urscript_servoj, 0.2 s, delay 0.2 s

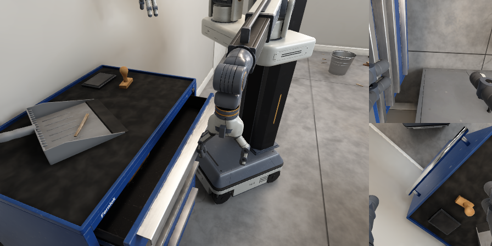R joints -21 115 156 0 -115 -69, 537 19 351, 0 0 -100, 0 100 0, 126, tips 0 -75 146, 12 74 147, -12 74 147. L joints 42 85 216 0 -85 -87, 520 596 51, -1 0 -100, -71 71 1, 100, tips 0 59 146, 12 -58 146, -12 -58 146. Torso joints 693. Camera 814 1002 534, -32 -74 -59, -91 41 -2
servoj([-0.3679, 2.0104, 0.156, 0.0003, -2.0092, -1.2019]) # right
rq_move(0) # right
set_thumb([0.000, -0.075, 0.146]) # right
set_index([0.012, 0.074, 0.147]) # right
set_middle([-0.012, 0.074, 0.147]) # right
servoj([0.7336, 1.4854, 0.216, -0.0058, -1.4882, -1.5204]) # left
rq_move(53) # left
set_thumb([0.000, 0.059, 0.146]) # left
set_index([0.012, -0.058, 0.146]) # left
set_middle([-0.012, -0.058, 0.146]) # left
set_torso([0.693])

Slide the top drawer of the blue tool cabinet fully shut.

servoj([0.6518, 1.4864, 0.222, -0.0011, -1.4890, -1.4380]) # left
rq_move(44) # left
set_index([0.012, -0.062, 0.145]) # left
set_middle([-0.012, -0.063, 0.146]) # left
